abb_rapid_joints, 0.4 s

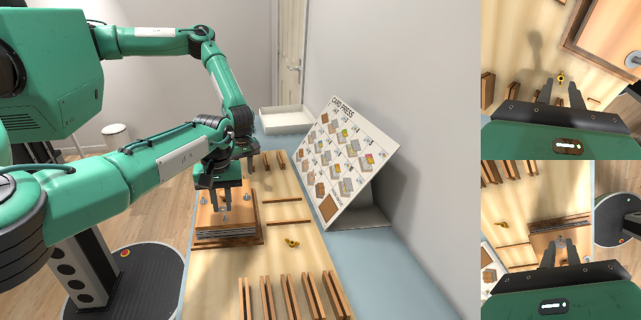R joints 68 50 -86 110 72 -83 -29, 522 -236 933, 0 0 -100, -100 0 0, 22. L joints 87 11 -122 82 -89 57 -4, 589 26 858, 0 1 -100, -97 -25 0, 32. Torso joints 739. Base. Camera 576 -731 1360, 0 86 -51, 100 -5 -7
T_ROB_R: MoveAbsJ [67.7,50.3,-86.1,110.3,71.9,-82.6,-29.4], vmax, fine, tool0;
T_ROB_R: g_MoveTo 22.0;
T_ROB_L: MoveAbsJ [87.2,11.5,-122.2,82.3,-88.8,57.4,-4.2], vmax, fine, tool0;
T_ROB_L: g_MoveTo 32.4;
Set_torso [739.3];
Set_base [0.0,0.0,0.0];

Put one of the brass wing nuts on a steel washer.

T_ROB_R: MoveAbsJ [68.1,49.1,-86.6,109.9,71.9,-82.5,-28.5], vmax, fine, tool0;
T_ROB_R: g_MoveTo 20.9;
